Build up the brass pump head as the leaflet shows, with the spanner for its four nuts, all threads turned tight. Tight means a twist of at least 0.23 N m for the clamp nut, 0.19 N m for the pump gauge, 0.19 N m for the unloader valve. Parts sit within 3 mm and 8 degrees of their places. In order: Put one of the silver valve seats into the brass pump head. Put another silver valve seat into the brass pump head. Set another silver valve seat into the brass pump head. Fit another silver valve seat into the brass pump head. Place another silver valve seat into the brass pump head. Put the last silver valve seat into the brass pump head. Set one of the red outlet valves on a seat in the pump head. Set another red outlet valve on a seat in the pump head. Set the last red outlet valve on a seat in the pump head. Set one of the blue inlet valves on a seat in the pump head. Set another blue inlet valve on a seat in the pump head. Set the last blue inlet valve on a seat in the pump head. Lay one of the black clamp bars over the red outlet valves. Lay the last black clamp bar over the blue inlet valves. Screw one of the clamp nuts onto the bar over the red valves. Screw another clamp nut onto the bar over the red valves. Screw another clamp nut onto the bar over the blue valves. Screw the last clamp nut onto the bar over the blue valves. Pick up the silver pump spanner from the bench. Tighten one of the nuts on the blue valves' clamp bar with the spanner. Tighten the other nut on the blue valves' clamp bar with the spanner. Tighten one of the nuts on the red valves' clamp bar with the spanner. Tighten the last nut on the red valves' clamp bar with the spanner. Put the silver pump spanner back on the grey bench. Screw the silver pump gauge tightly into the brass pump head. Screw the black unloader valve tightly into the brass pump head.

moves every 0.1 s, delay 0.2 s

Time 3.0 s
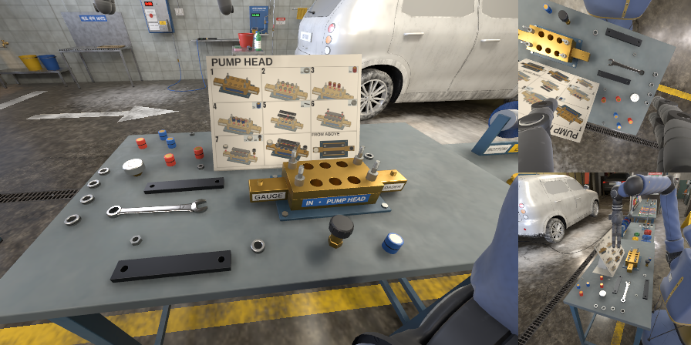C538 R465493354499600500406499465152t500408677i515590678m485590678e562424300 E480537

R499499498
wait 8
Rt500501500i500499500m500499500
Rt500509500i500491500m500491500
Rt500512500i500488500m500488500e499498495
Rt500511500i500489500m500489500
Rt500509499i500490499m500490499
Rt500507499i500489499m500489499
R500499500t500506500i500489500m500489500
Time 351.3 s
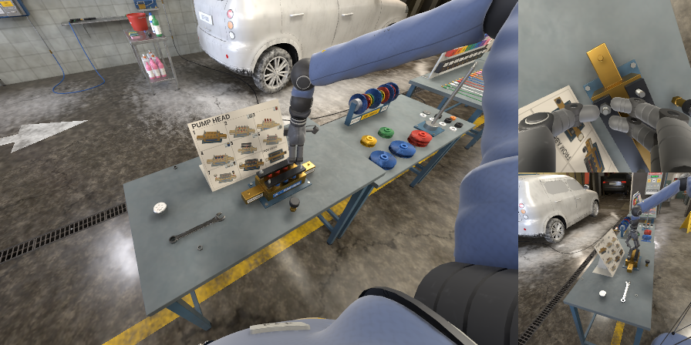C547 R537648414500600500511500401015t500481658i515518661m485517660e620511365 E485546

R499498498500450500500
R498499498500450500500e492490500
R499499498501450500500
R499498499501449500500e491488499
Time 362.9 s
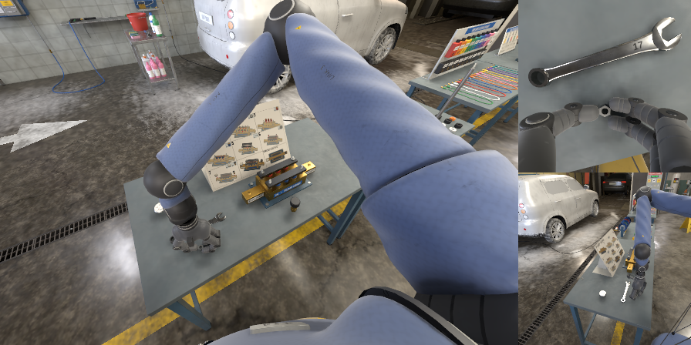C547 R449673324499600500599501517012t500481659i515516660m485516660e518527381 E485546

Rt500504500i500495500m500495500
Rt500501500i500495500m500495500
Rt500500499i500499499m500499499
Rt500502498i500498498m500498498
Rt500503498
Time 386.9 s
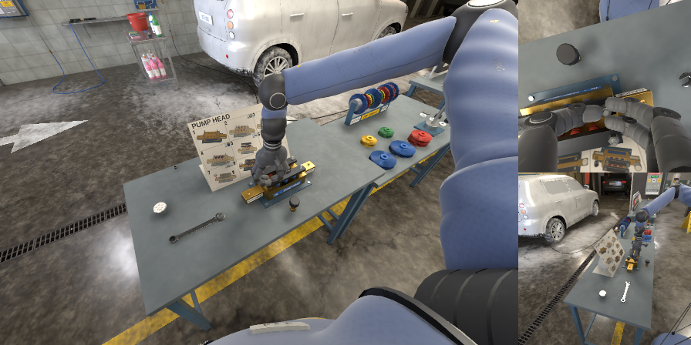C547 R511648380500600500401500485003t500485659i515510660m485511661e611525374 E485546

R498499498500550500500
R497499498500550500500e502507501
R497499499500550500500e504504500
R498499499500545500500e502497499
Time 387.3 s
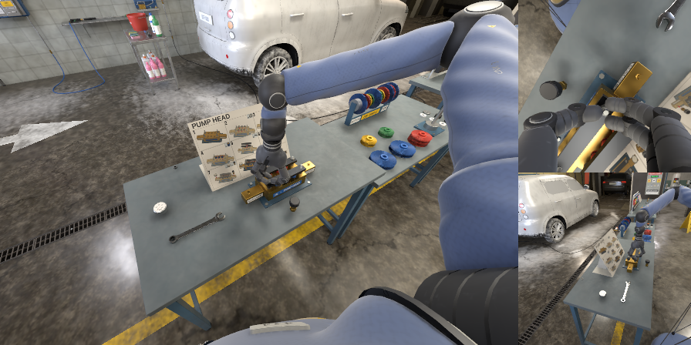C547 R511648380500600500416500554003t500485659i515510660m485511661e612527374 E485546

R498499499500537500500t500504498i500496498m500495497
R498499499500522500500t500501499i500499499m500498499
Rt500499500i500501500m500501500
R498499499500501500500t500498500i500503500m500503500
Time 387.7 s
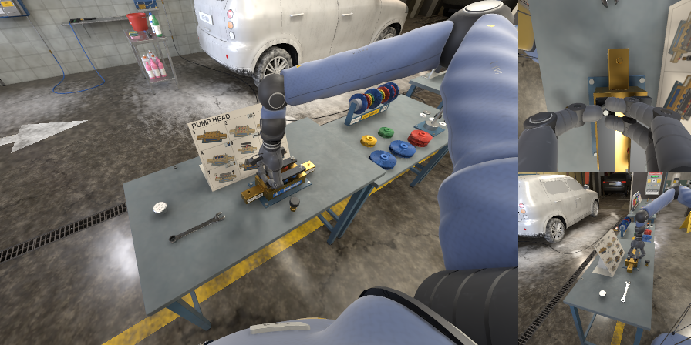C547 R511648379500600500460500592003t500485659i515510660m485511661e612527374 E485546

Rt500496500i500504500m500504500
Rt500495500i500505500m500505500
Ri500505500m500505499
Rt500499500i500504500
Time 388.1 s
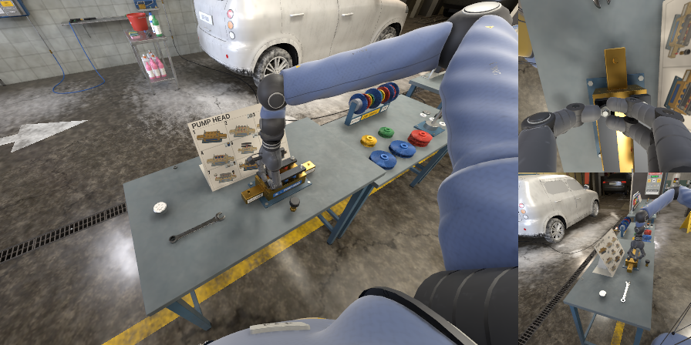C547 R510648379500600500463500593008t500482659i515513660m485514661e612528374 E485546

hold
Rt500501500
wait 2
R500498499500486500500e502497499
R500496499500470500500
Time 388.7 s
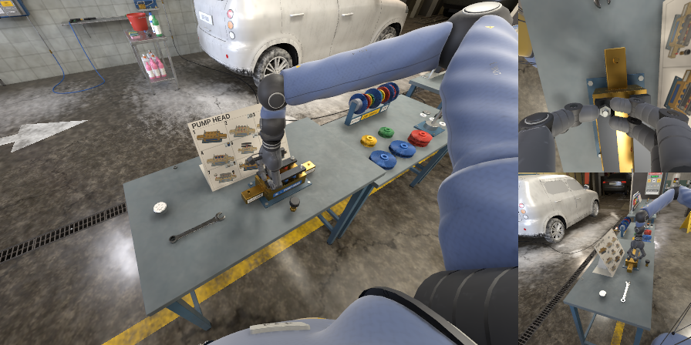C547 R510648379500600500463500593014t500481658i515517660m485518660e612528374 E485546

R500496499500459500500
R500498499500453500500e503495498
R500498500500451500500
R499498500500450500500e501495499
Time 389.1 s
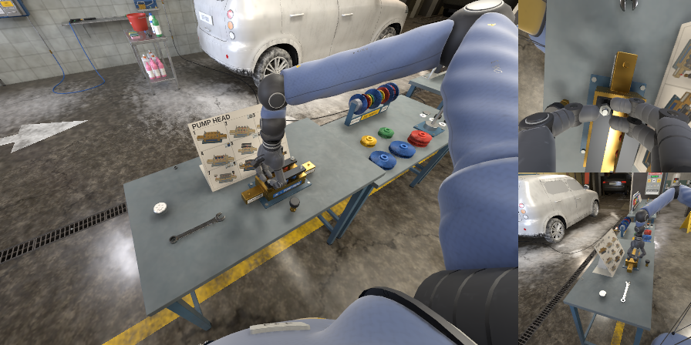C547 R511648379500600500433500574014t500481658i515517660m485518660e612527374 E485546

R500498499500450500500
R500498499501449500500e501494498
R499499499501450500500
R499499499500450500500e499494499
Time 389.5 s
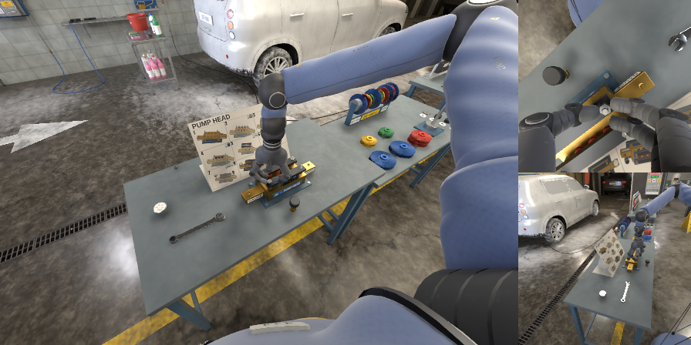C547 R511648380500600500401500512014t500481658i515517660m485518660e611524374 E485546

R499499499500450500500
R499498500500450500500e499494499
R499498499500450500500
R498498499500450500500e499493499
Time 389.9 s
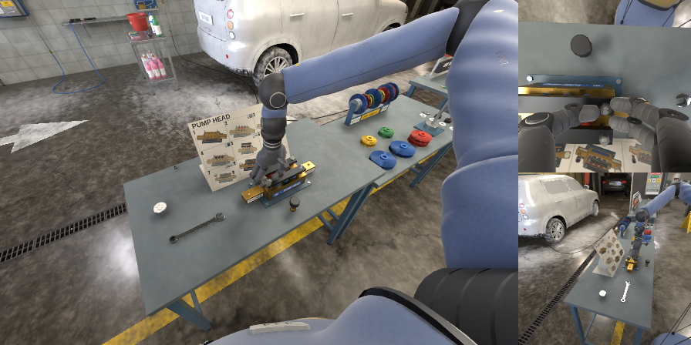C547 R511648380500600500418500443014t500481658i515517660m485518660e610521373 E485546

R498499499501450500500
R498499499501450500500
R499499499500449500500e499495499
R499499499500449500500
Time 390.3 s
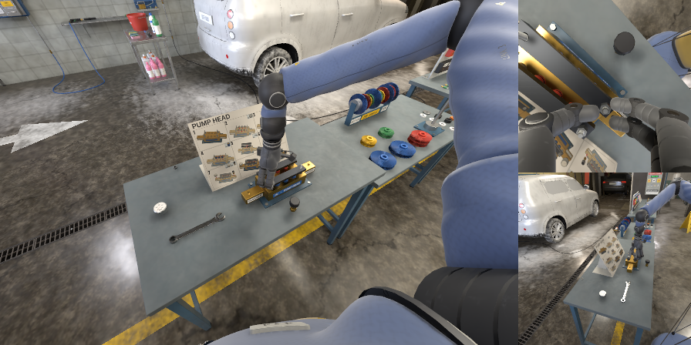C547 R510648380500600500476500403014t500481658i515517660m485518660e609518373 E485546

R499498499501450500500e498493499
R499499498501450500500
R499498498500450500500e498493499
R499499498500450500500
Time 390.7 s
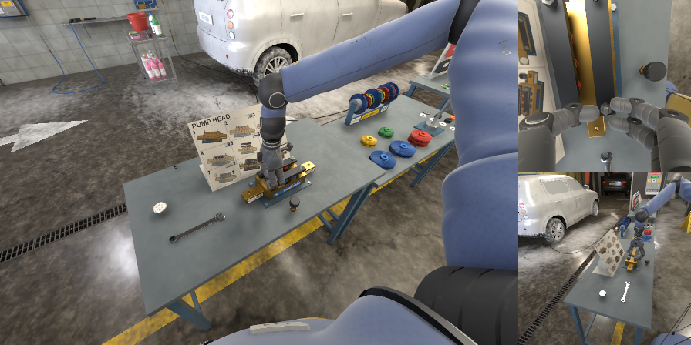C547 R510648380500600500547500412014t500481658i515517660m485518660e607515373 E485546

R498498498500450500500e498494499
R499499497500450500500
R499498498500450500500e499492498
R500499498500450500500
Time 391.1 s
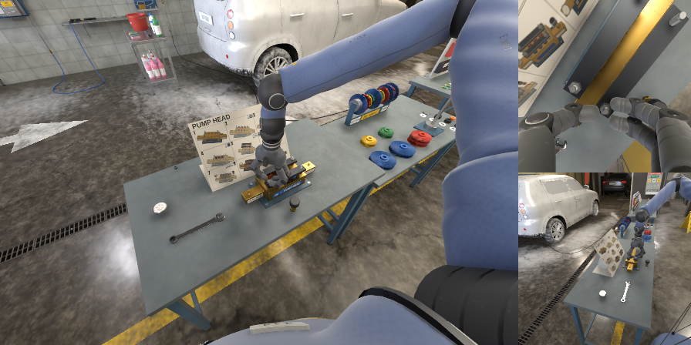C547 R510648380500600500593500464014t500481658i515517660m485518660e606512373 E485546

R500499498500450500500e499492498
R500500498500450500500t500501500i500499500m500499500
R499500498501453500500t500505500i500495500m500495500e504507501
R499501498501458500500e510514502
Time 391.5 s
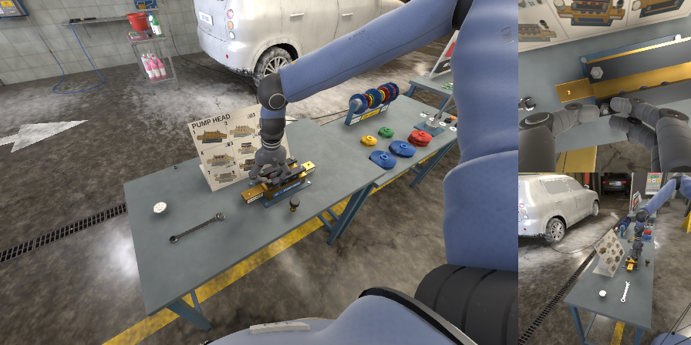C547 R510648380500600500594500535014t500481658i515517660m485518660e604508372 E485546

R500501498500471500500t500504500i500495500m500495500
R500499499500487500500t500504500i500495500m500495500
Rt500498500i500495500m500495500
Ri500498500m500495500
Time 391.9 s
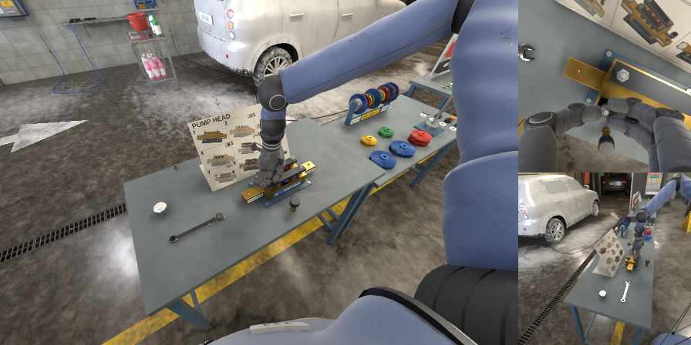C547 R510648379500600500559500581006t500485658i515513660m485513660e605510372 E485546

R499500499500509500500t500501499i500499499m500499499
R499500499500523500500t500504498i500498498m500499498
R499499499500537500500t500505498i500497498m500498498
R499499499500546500500t500505498m500496498e505509501
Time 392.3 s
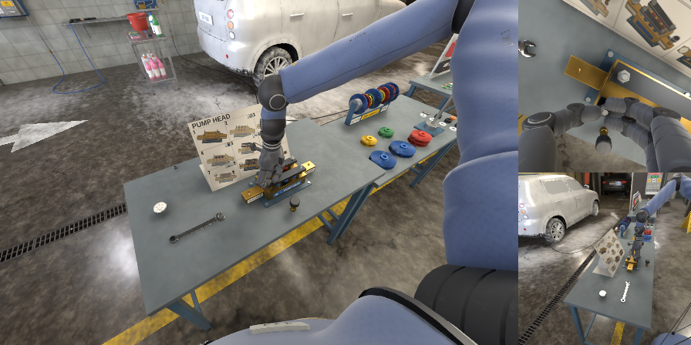C547 R510648380500600500560500580004t500484658i515510660m485510661e605511372 E485546

R499499499500549500500t500506498i500496498
R499499499500550500500t500506497
R499499499500550500500i500495497m500495497e505509501
R499499499500550500500
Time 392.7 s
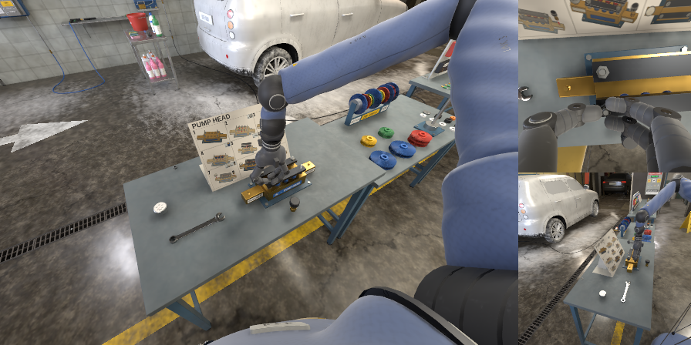C547 R510648380500600500595500531003t500485658i515510660m485511660e606514373 E485546

R500499499500550500500
R500499499500551500500e505509500
R500499499500551500500
R500499499499550500500
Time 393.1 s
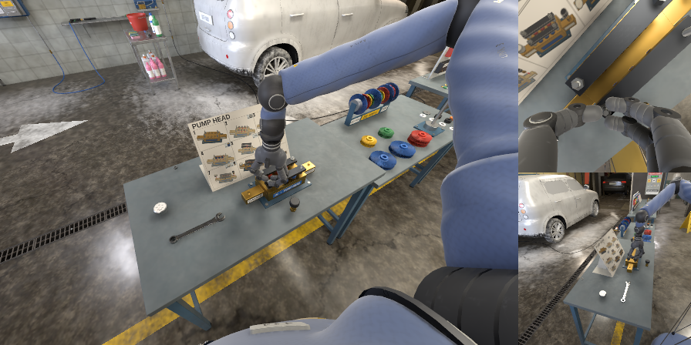C547 R510649380500600500592500461003t500485659i515510660m485511660e608518373 E485546

R500499499499550500500e505509500
R500499499500550500500
R500499499500549499500e500499500
R500499498500548500500e500497499
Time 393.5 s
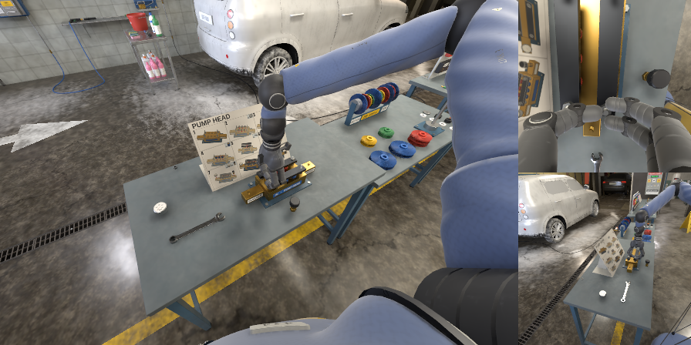C547 R510648380499600500543500410003t500485658i515510660m485511660e609520373 E485546

R500499498500547500500
R500499498500548500500
R500499498500549500500e505508500
R500499498500550500500
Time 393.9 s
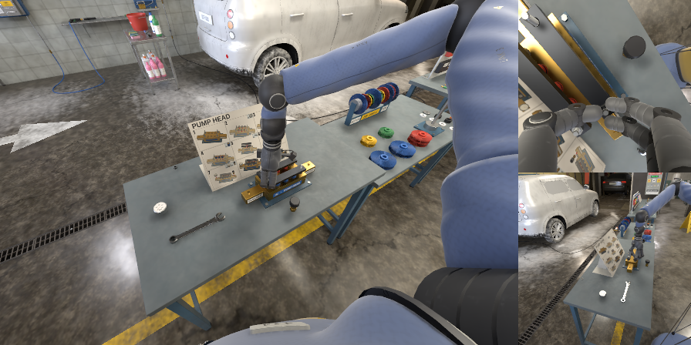C547 R511648380500600500475500403003t500485658i515510660m485511660e610520373 E485546

R499499498500550500500
R499499498500550500500e503510501
R499499498500550500500
R499499498500551500500e504507500
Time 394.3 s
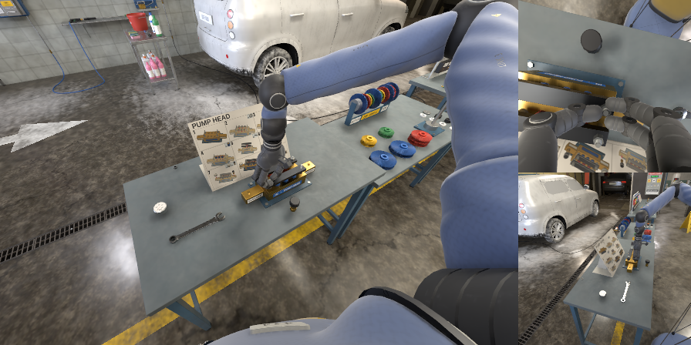C547 R511648380500600500418500443003t500485658i515510660m485511660e611523373 E485546

R499499498500551500500
R499499498500550500500e503508500
R499499498500550500500
R498499498500550500500e504507500
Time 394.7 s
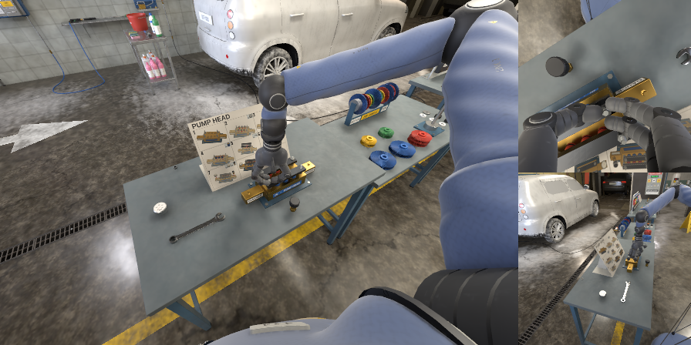C547 R511649380500600500401500512003t500485658i515510660m485511660e611526374 E485546

R498499498500549500500e502503500
R498499499500545500500e502496499
R498499499500537500500t500505497i500496498m500496498
R499499499500522500500t500502499i500499499m500499499
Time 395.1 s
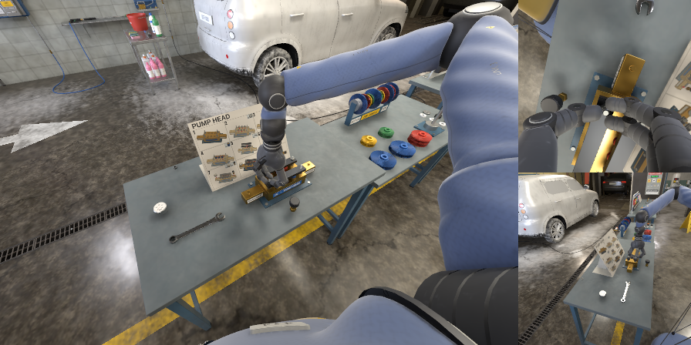C547 R511649379500600500433500574003t500485658i515510660m485511660e612528374 E485546

Rt500499500i500501500m500501500
R499499499500502500500t500498500i500502500m500502500
R499499499500500500500t500496500i500504500m500504500
Rt500495500i500505500m500505500
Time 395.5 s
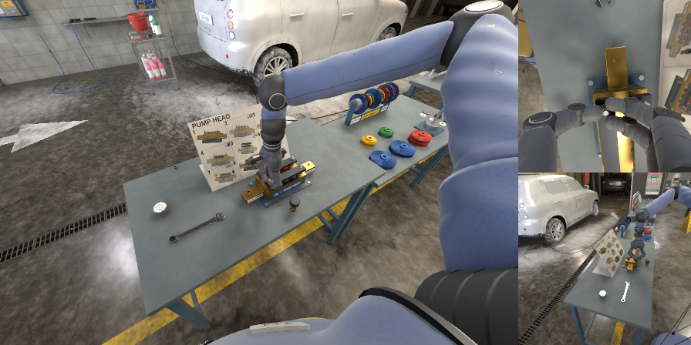C547 R511649379500600500463500593003t500485658i515510660m485511660e612527374 E485546

Rt500497500i500506500m500505500
Rt500499500i500504500
hold
hold
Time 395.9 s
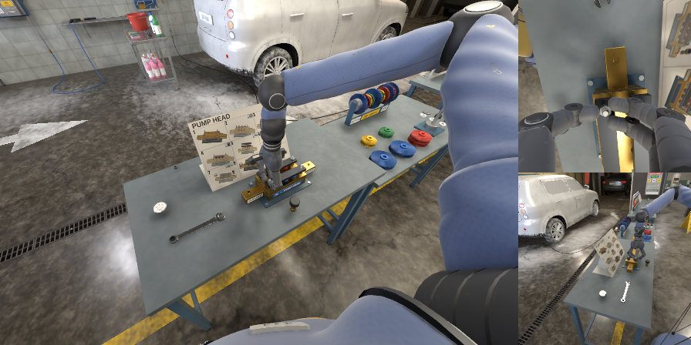C547 R511649379500600500463500593013t500480658i515515660m485516660e612527374 E485546

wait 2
R499497499500486500500
R500496499500471500500e502494498
R500496499501460500500e501493498
R499497499501454500500e500495499
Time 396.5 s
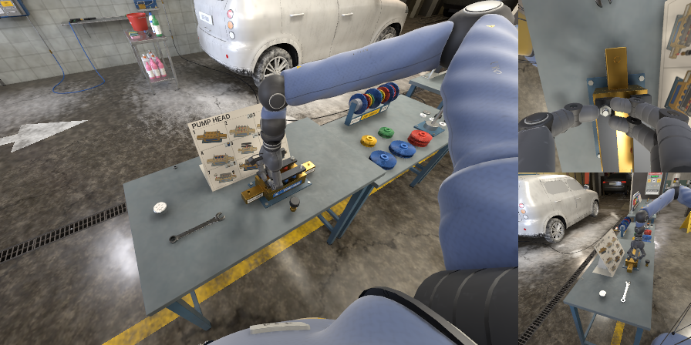C547 R511648379500600500456500590014t500480658i515517660m485517660e612527374 E485546

R499498499500450500500
R500498500500450500500e499496499
R500499500500450500500
R499498499500450500500e498494499
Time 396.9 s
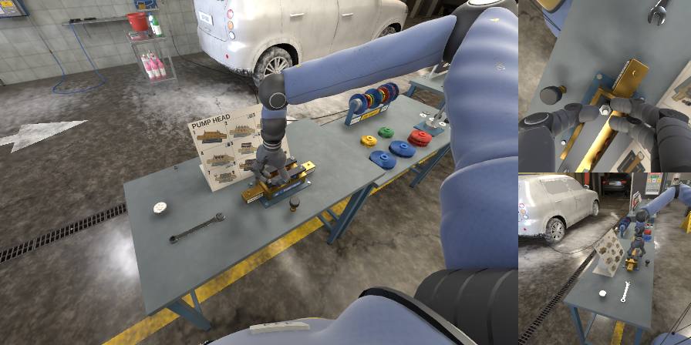C547 R511648380500600500412500547014t500480658i515517660m485517660e611525374 E485546

R499499499500449500500
R498498499501450500500e498494499
R499499499501450500500
R499498499500450500500e498493499
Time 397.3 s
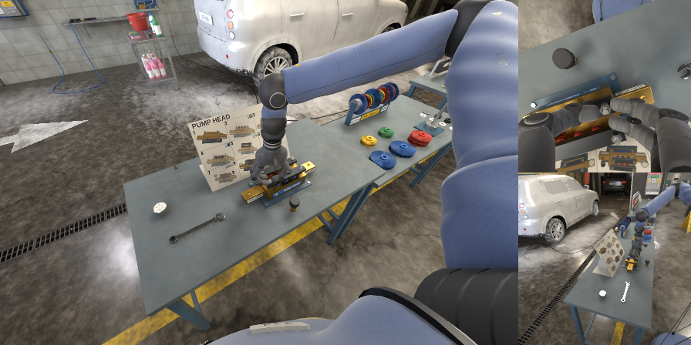C547 R511648380500600500403500476014t500480658i515517660m485517660e610522373 E485546

R499499499500450500500
R498499500500450500500e499493499
R499499499500449500500
R499498499501449500500
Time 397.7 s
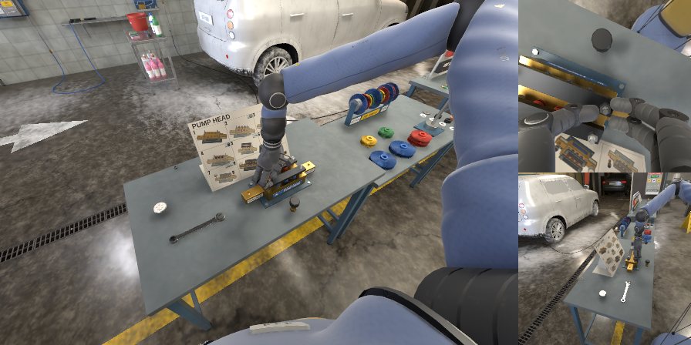C547 R511648380500600500443500418014t500480658i515517660m485517660e609519373 E485546

R498498499501450500500e499493499
R498499499500450500500
R498498498500450500500e497493499
R499499498500450500500
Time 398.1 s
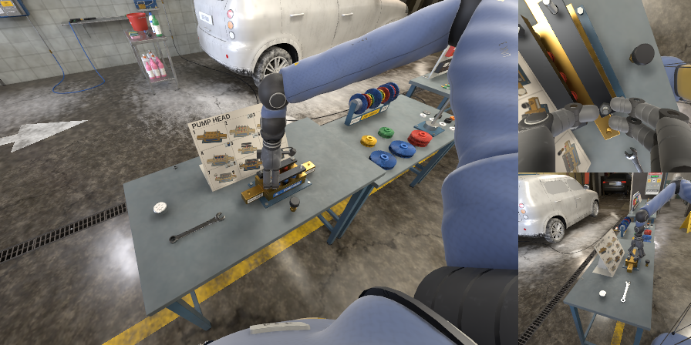C547 R510648380500600500512500401014t500480658i515517660m485517660e608516373 E485546

R499499498501450500500e498494499
R499500498501450500500
R499500498500452500500t500506500i500495500m500495500e498496500
R499501498500458500500
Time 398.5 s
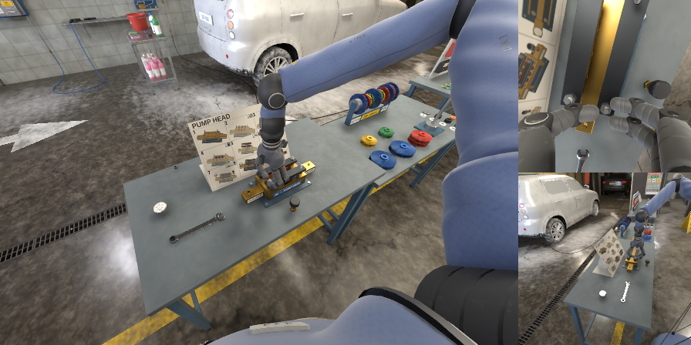C547 R510648380500600500574500433014t500480658i515517660m485517660e606512373 E485546

R499500498500468500500i500495500m500495500e500495499
R500500498500483500500t500504500i500495500m500495500
Rt500499500i500495500m500495500
Ri500495500m500495500
